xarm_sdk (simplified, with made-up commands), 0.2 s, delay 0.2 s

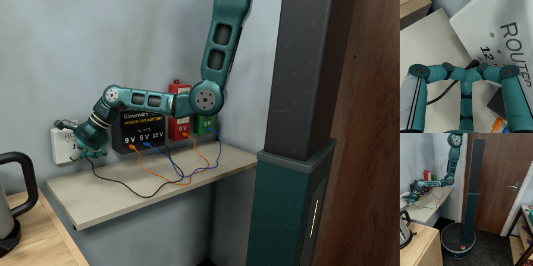R 500 160 88, 63 -13 -77, 19 -93 31, 0, tips 0 -9 138, 5 3 135, -9 5 137. Base. Camera -286 631 433, 56 -78 -29, -80 -59 5
arm.set_servo_cartesian([499.8, 160.1, 88.3, 157.8, -34.0, 24.1])
arm.set_gripper_position(0)
arm.move_thumb(0.0, -9.0, 137.5)
arm.move_index(4.7, 2.7, 135.3)
arm.move_middle(-8.9, 5.1, 137.3)
base.move(0.0, 0.0, 0.0)

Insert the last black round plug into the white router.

arm.set_servo_cartesian([503.2, 159.8, 88.2, 157.9, -33.9, 24.1])
arm.set_gripper_position(76)
arm.move_thumb(0.0, 11.0, 120.5)
arm.move_index(-15.3, -9.3, 113.3)
arm.move_middle(15.1, -8.9, 112.2)
